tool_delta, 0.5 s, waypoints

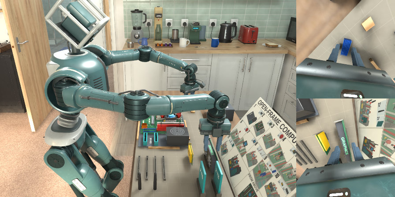R 252 585 791, 0 100 0, 100 0 -2, 37. L 246 643 1328, 1 100 1, -82 1 -57, 37. Base. Camera 683, 0 42 91, 100 0 0

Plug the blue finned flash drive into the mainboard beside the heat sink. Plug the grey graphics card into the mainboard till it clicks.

R500500522 L500499505499500500500
